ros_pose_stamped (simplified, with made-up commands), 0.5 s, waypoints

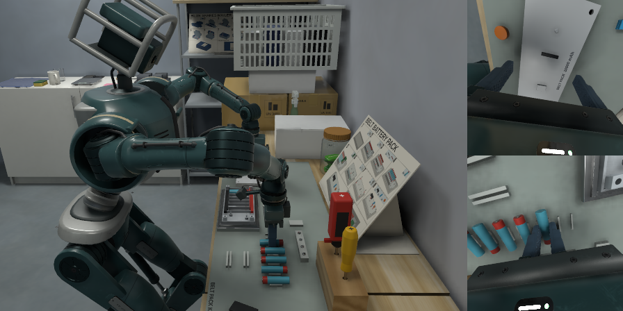R 423 -121 27, 0 -1 -100, -1 100 -1, 17. L 366 335 47, 0 0 -100, 100 -5 0, 110. Base. Camera 355 -1007 643, -4 92 -38, 100 3 -1
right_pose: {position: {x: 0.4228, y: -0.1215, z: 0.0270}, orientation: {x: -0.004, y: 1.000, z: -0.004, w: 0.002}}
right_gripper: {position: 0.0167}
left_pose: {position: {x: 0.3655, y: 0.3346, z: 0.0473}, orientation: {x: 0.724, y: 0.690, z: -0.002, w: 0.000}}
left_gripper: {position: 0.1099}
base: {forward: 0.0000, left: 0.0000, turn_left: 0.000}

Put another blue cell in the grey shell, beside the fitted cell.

right_pose: {position: {x: 0.4151, y: -0.1033, z: 0.0716}, orientation: {x: -0.004, y: 1.000, z: 0.011, w: 0.002}}
right_gripper: {position: 0.0107}
